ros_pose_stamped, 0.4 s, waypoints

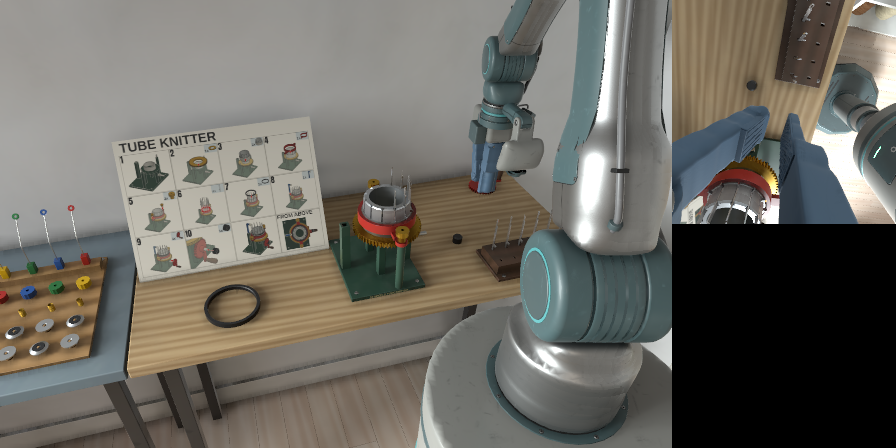R 469 3 199, -1 0 -100, -98 -19 1, 17. Base. Camera -370 258 727, 80 4 -60, 4 -100 -3
pose: {position: {x: 0.4689, y: 0.0033, z: 0.1987}, orientation: {x: 0.771, y: -0.637, z: -0.006, w: 0.003}}
gripper: {position: 0.0170}
base: {forward: 0.0000, left: 0.0000, turn_left: 0.000}

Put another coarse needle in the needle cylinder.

pose: {position: {x: 0.4607, y: -0.0403, z: 0.1260}, orientation: {x: 0.801, y: -0.599, z: -0.007, w: 0.005}}
